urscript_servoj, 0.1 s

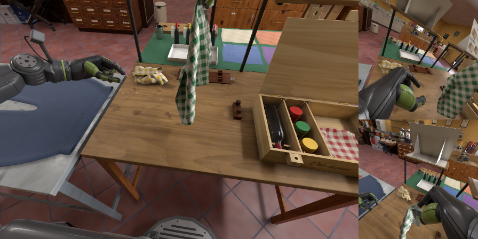R joints 121 26 -83 81 100 -69 60, 526 8 435, -6 47 -88, 98 17 3, 0, tips 15 40 125, 17 51 125, 7 45 63, -10 43 56, -22 42 51. L joints 74 78 -76 97 144 -37 10, 510 273 224, -1 -91 -42, -100 1 1, 13, tips 15 -27 124, 15 -66 125, 6 -43 75, -10 -40 66, -22 -39 60. Torso joints 365. Base. Head 8 50. Camera 99 13 529, 63 9 -77, 14 -99 0
servoj([2.1052, 0.4535, -1.4527, 1.4050, 1.7424, -1.2095, 1.0548]) # right
rq_move(255) # right
set_thumb([0.015, 0.040, 0.125]) # right
set_index([0.017, 0.051, 0.125]) # right
set_middle([0.007, 0.045, 0.063]) # right
set_ring([-0.010, 0.043, 0.056]) # right
set_little([-0.022, 0.042, 0.051]) # right
servoj([1.2887, 1.3689, -1.3269, 1.6863, 2.5211, -0.6493, 0.1777]) # left
rq_move(221) # left
set_thumb([0.015, -0.027, 0.124]) # left
set_index([0.015, -0.066, 0.125]) # left
set_middle([0.006, -0.043, 0.075]) # left
set_ring([-0.010, -0.040, 0.066]) # left
set_little([-0.022, -0.039, 0.060]) # left
set_torso([0.365])
set_base([0.000, 0.000, 0.0000])
set_head([0.1411, 0.8732])

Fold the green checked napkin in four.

servoj([2.0962, 0.4458, -1.4319, 1.3919, 1.7551, -1.2245, 0.9257]) # right
set_thumb([0.018, 0.060, 0.116]) # right
set_index([0.021, 0.032, 0.117]) # right
set_ring([-0.010, 0.044, 0.056]) # right
set_little([-0.021, 0.042, 0.051]) # right
set_thumb([0.016, -0.028, 0.124]) # left
set_little([-0.021, -0.039, 0.059]) # left
set_base([0.000, 0.000, -0.0001])
set_head([0.1421, 0.8731])
